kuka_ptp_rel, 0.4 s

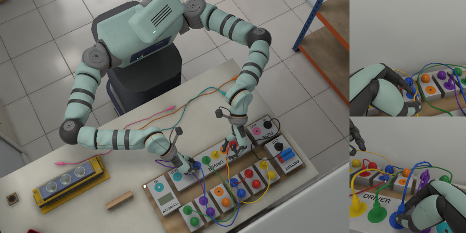R joints 103 67 -70 102 79 -56 109, 676 -94 900, 14 60 -79, 98 -18 4, 0, tips 14 30 104, 14 47 105, 5 38 53. L joints 118 51 -72 81 93 -63 104, 714 10 988, 11 -62 -78, -99 -17 0, 11, tips 13 -23 104, 13 -56 105, 5 -37 62. Torso joints 84. Base. Camera 945 -320 2180, -34 19 -92, 50 86 -1

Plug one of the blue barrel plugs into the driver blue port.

R: PTP_REL {A1 0.02, A2 0.00, A3 0.01, A4 0.07, A5 -0.06, A6 -0.05, A7 0.09}
R: GRIP(0.0)
L: PTP_REL {A1 0.04, A2 0.12, A3 0.02, A4 0.17, A5 -0.01, A6 -0.04, A7 0.10}
L: GRIP(10.4)
